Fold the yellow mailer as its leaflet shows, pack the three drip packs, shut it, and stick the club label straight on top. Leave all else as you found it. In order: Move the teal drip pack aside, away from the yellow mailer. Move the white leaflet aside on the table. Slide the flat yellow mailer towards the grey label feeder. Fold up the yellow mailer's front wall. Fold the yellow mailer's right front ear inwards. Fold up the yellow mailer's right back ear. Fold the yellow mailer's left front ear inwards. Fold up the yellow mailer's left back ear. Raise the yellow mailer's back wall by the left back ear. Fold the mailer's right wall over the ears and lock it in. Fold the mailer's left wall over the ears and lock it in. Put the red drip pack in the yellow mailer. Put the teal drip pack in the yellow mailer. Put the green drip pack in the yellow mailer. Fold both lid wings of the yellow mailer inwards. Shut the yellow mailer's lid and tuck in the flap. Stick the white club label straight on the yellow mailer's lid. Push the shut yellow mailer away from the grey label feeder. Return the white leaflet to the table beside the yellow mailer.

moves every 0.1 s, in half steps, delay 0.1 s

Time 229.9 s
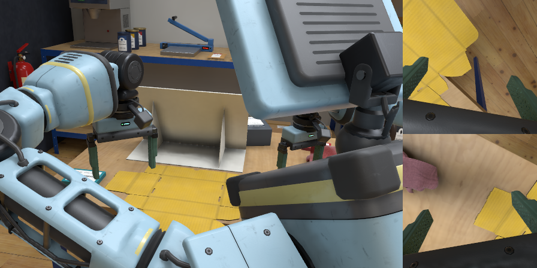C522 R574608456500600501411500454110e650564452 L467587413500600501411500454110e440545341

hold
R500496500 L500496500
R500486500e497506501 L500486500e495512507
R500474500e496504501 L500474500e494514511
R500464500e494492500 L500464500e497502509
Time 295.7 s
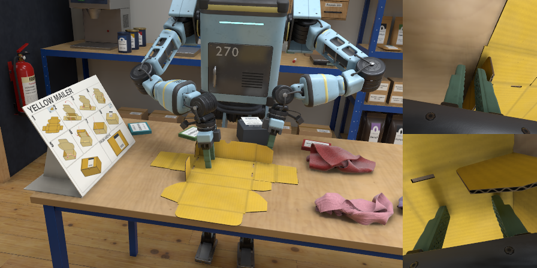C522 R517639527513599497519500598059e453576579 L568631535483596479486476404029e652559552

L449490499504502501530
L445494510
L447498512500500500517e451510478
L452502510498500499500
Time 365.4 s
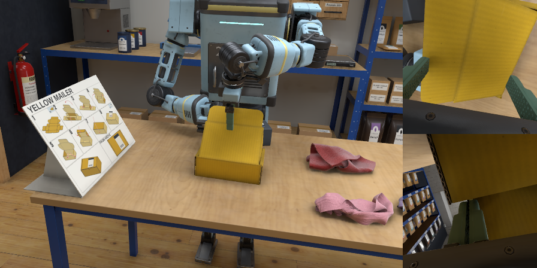C522 R512616528476513404597497476002e461606624 L528590516508594534479534408108e590538536

L472502507
hold
L503500499
hold
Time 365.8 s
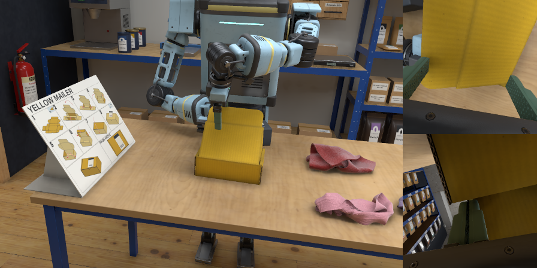C522 R512616528476513404597497476002e461606624 L524590517507594533479534408108e587538537

L500502500500502500500
L501518498
L503538497500500500500
L505542508
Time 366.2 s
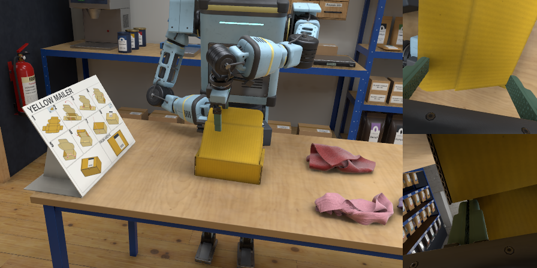C522 R512616528476513404597497476002e461606624 L525594517508594533479534409108e587540537

L507532522
L506536524
L505542521
L505542517491500501500
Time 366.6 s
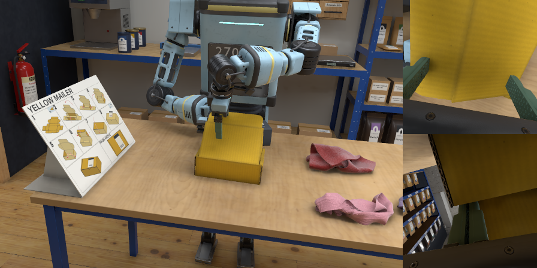C522 R512617529476514404597497476002e461606624 L526602520507594534479534408107e590545537

L504538512482500504483e534510493
R497496497 L502532505472500507500e539502493
L499524496468500507471e536500494
L498514489472500507500e525498496
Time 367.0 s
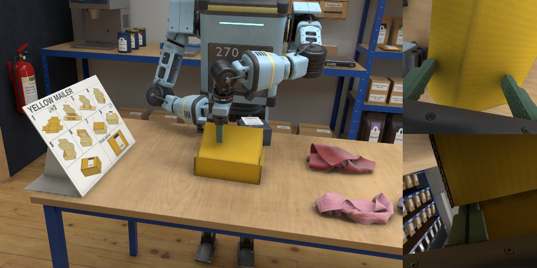C522 R512617528476515404597498475002e461606624 L526607521504599517478517404080e597546536

L498512493483500505492e513500498
L500502500503500499500e498500499
L504494508521500495512e484502503
L502490507531500492500
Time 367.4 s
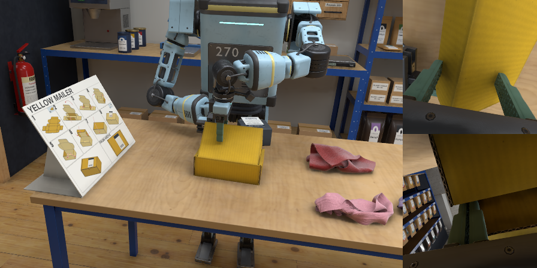C522 R512617528476516404597497475002e462607624 L526607521504598517478517404074e597546536

R498498499497500501512 L501488503533500491534
R500500500 L500494500524500494500
L498498499509500499500
L500500500502500501500
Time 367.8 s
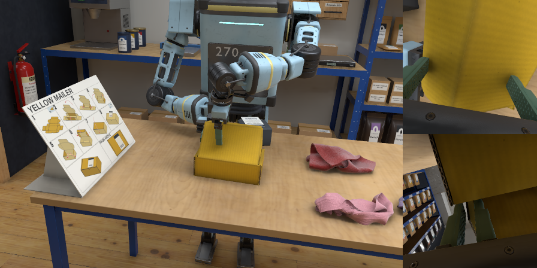C522 R512616528476515404597498475014e461606624 L526606521508594533479534408108e590546538

R501500503
R507498526 L500500500
R514494556
R516492568
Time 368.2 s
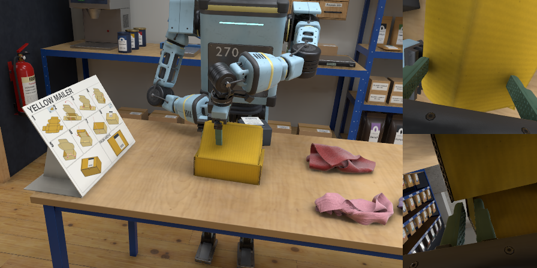C522 R514616534476515404597498475014e462607628 L526606521508594534479535409108e590546538

R510492559502500501500
R490502516513486500500e470492530
R466512466523468500500e437478515
R454516440529458498500e415464493
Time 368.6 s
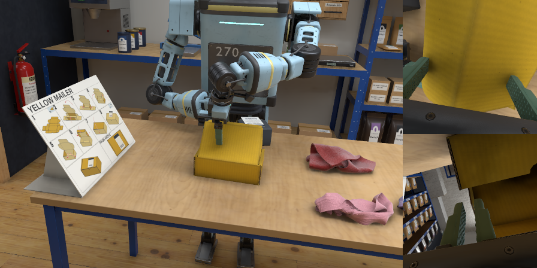C522 R512616538487524404599500486014e455605634 L526605521507594534479534408108e590546538

R466520453520468499500e439472482
R486524474e477488487
R500522489502498501500e499500496
R501516496
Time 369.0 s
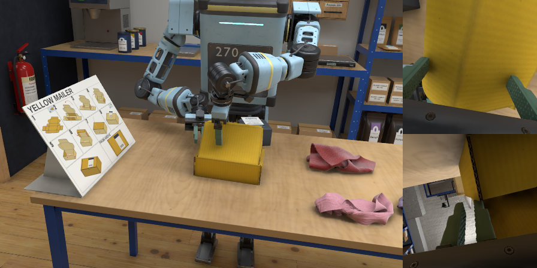C522 R507619531500531405600500500013e447601632 L526605521508594534479534408108e590546538

hold
hold
hold
hold
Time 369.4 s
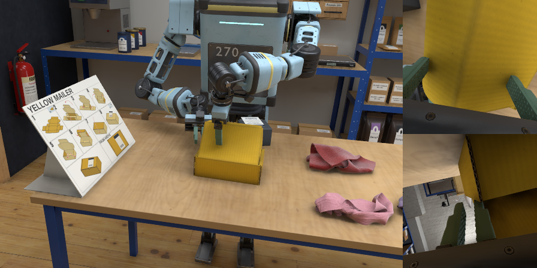C522 R507619530500530405600500500013e447601632 L526606521508594534479535409108e590546538

L501504498486500503500
L499510497475500506480
L498512495472500507500
L497512490474500507473
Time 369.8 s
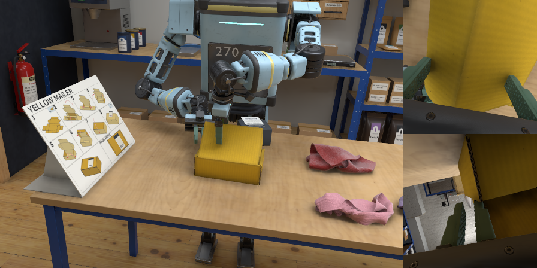C522 R507619530500530405600500500013e447602632 L526607521505598520478520405090e595546536

L497512490476502506500
L499512491476502506489
L499514491475500506500
L499516496475498506490e518494496
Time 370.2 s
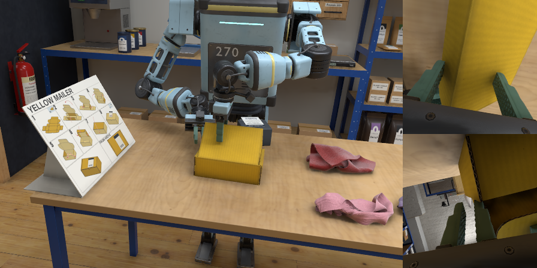C522 R507619530501530405600500500013e447602632 L526610520500600501477501403067e600546536

L501520496472500507493
L501522503470500506497
L501524504472500507500
L501522504479500505500
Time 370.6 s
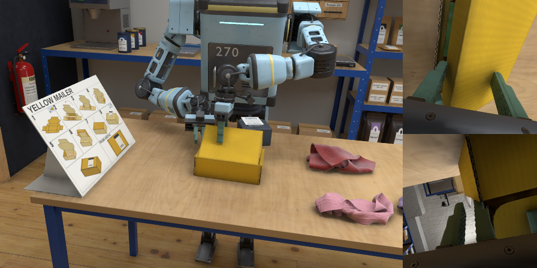C522 R507619530501530405600500500013e447602632 L526613520495598480478479405058e604546535

L502516505489500502500
L501510503
hold
hold
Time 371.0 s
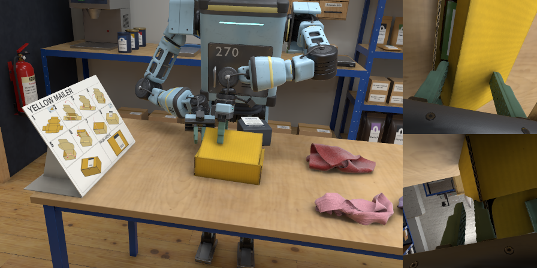C522 R507619530501530405600500500013e447602632 L526615521494596473478473406058e605547535

L501510503500500500500
L501514504498500499500
L501514509505500498500
R499512502 L502512511514500497509
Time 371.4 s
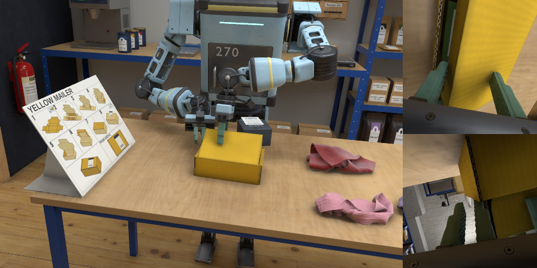C522 R507619530500530405600500500013e447602632 L526616521494596472478472407059e605548536

R500500500 L503510514517500495500
R497486501 L502508511517500495506
R482476515 L503512514521500495500
R468474531 L503514514523500496506
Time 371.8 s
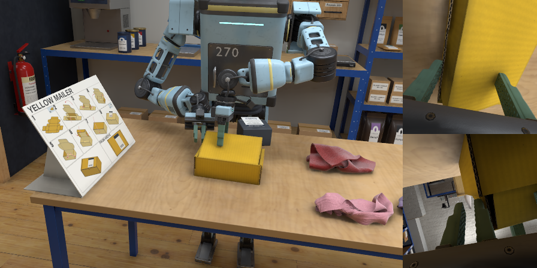C522 R506616532500532405600500500014e445601632 L526617524496599484478483404074e604549536

R463474542 L503518514519500494500
R470474540 L503522510515500495503
R482484525 L502524507514500497500
R494494506 L501522503514500497500
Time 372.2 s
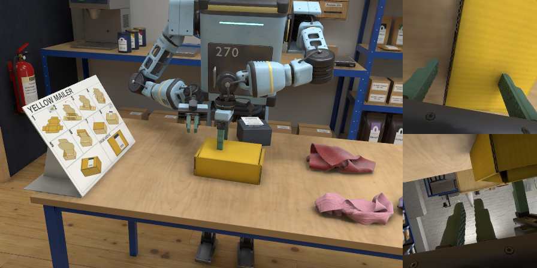C522 R499611539500532405600500500014e439597638 L527620525498600493478493403084e603550536

R498500499 L501516503511500498500
L501504503
L501480503
L503452497e508470490
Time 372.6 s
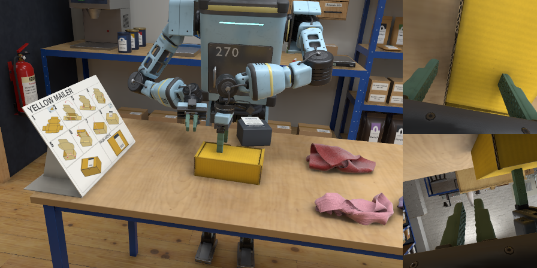C522 R499611539500532405600500500014e438596639 L527620526499600499477498403084e603551537

L516436480504500512500e540464489
L530436464508500524500
L537438456511500529500
L538440454510500531500
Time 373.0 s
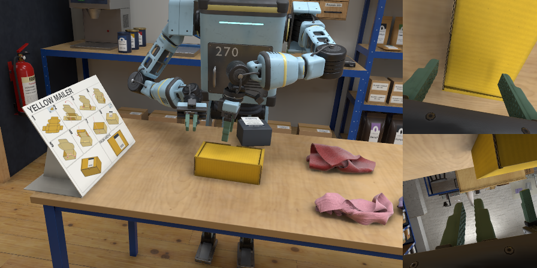C522 R499611539500532405600500500014e438596639 L532606519485599503477499403084e615545535

L535438455508500531500
L535438455509500529500
L535438457509500529500
L535442457507500528500
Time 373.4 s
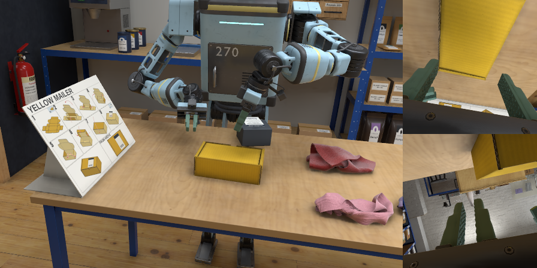C522 R499611539500532405600500500014e438596639 L539594511466594508477500403084e627544537

L522464474504500518500
hold
hold
hold
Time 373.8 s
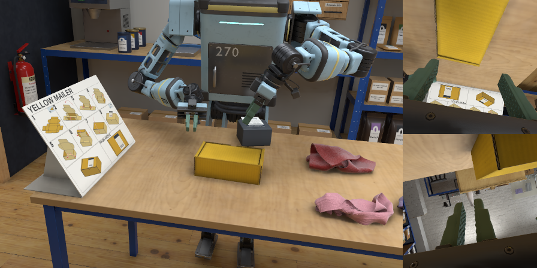C522 R499611539500532405600500500014e438596639 L543587507455589510477500403084e635544539

L500502500
hold
B497499496
B490498485
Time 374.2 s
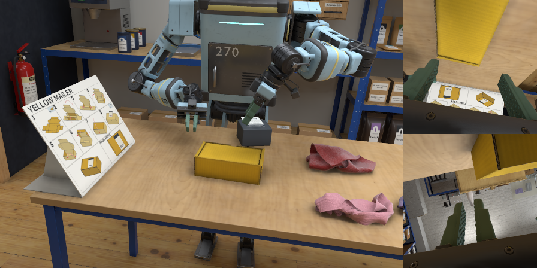C522 R499611540500532405600500500014e438596639 L543588507456589511477500403084e634544539

B480496469
B470495454
B462494442
B456493434
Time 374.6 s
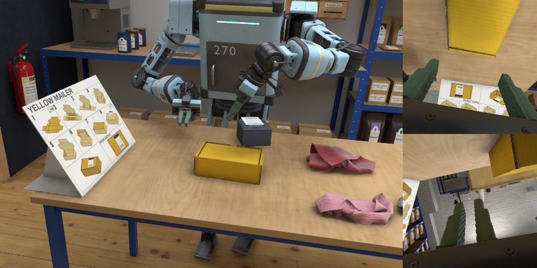C522 R487611559488532406599500487014e440596665 L526588521457589516465500406084e621544541

B454492431
B456493432
B460494438
B466494447
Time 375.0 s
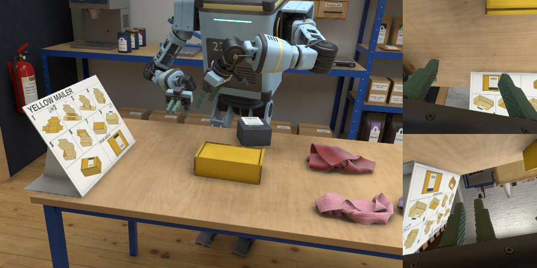C522 R474611593469532411595500467014e449596706 L505587548462589524447500416084e602544547

B475495461
B484497476
hold
hold
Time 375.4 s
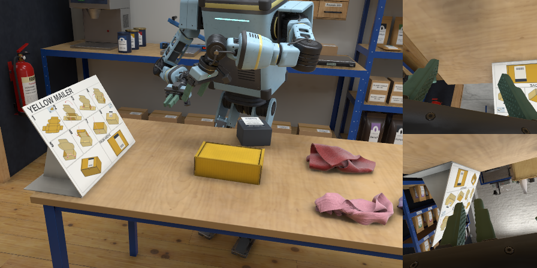C522 R471611607462532413592500460014e455596722 L498587560464589527440500420084e595544551

hold
hold
hold
hold
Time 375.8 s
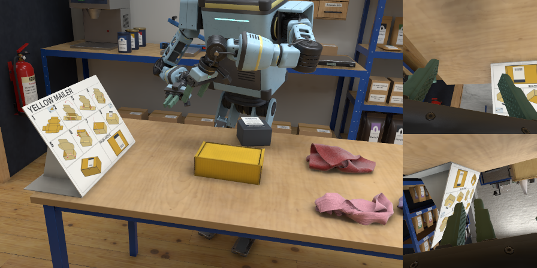C522 R471611606462532413592500460014e455596721 L498587558463589527440500420084e595544551

hold
hold
hold
R543496499503476520506 L531504456494488487460
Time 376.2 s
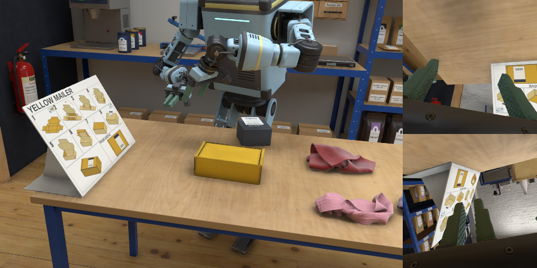C522 R471611606462532413592500460014e455596721 L498588558464589527440500420084e595544551

R589492496507452539500 L563510410489478477460
R606492494508444548500 L576510390487474472460
R606494494508444548500e471488468 L577512394486472469460e519472494
R606496496508442548500 L574510395485472471465e512472496
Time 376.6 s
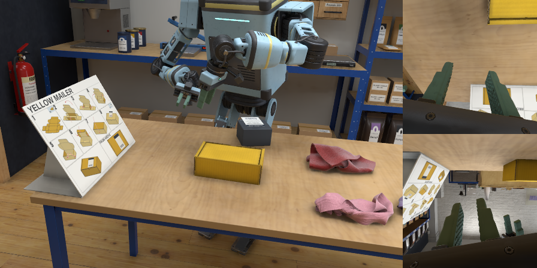C522 R492610605487529405595532497020e451594718 L513590537478597513456503410032e600539550

R603496497509442546500 L573510394487474472500e505478498
R605496498511442546500 L575510393487474472500e496480499
R605498498511444546500 L569510404487476472500e490484498
R604498500509444546500 L543504441492484482500
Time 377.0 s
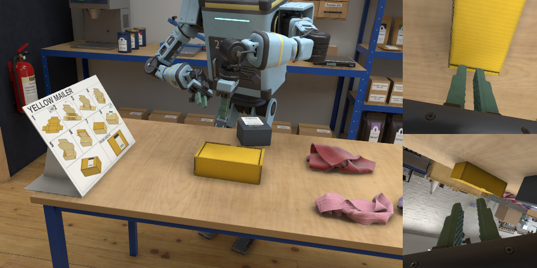C522 R515609605516536408570561536020e445592703 L529591515497600502475501403012e600535549

R605498504509442546500 L516504480
R600494505509444546500
R602494507510442548500
R601494509510442548500
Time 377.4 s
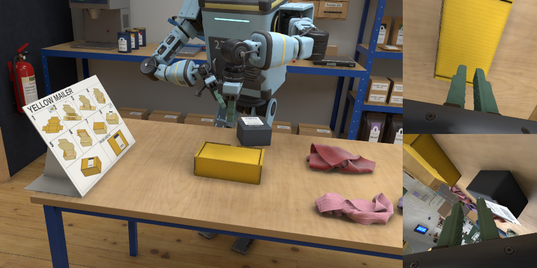C522 R537608606537551422524575561020e445587678 L531592513500600500478500402012e599535549

R592494510510448544500
R557496508507468528500
R518498504503488510500
hold
